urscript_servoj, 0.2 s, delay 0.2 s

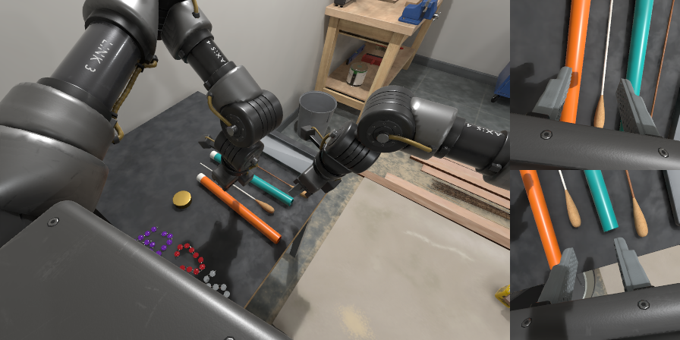R joints 87 1 -92 92 -66 -8 -75, 483 105 141, 7 37 -93, 96 -27 -3, 41. L joints 109 21 -133 131 -69 -17 89, 435 275 118, 22 26 -94, 95 -29 14, 50. Torso joints 790. Base. Head 29 51. Camera 117 37 641, 56 30 -77, 48 -88 0
servoj([1.5167, 0.0127, -1.6037, 1.6091, -1.1557, -0.1314, -1.3043]) # right
rq_move(159) # right
servoj([1.9089, 0.3603, -2.3248, 2.2929, -1.2068, -0.2965, 1.5523]) # left
rq_move(139) # left
set_torso([0.790])
set_base([0.000, 0.000, 0.0000])
set_head([0.4986, 0.8855])

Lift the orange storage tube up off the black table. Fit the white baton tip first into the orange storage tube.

servoj([1.4006, -0.1329, -1.6711, 1.4762, -1.0886, -0.2306, -1.4300]) # right
servoj([1.7867, 0.4124, -2.3458, 2.2305, -1.1937, -0.3432, 1.5293]) # left
set_base([0.000, 0.000, 0.0004])
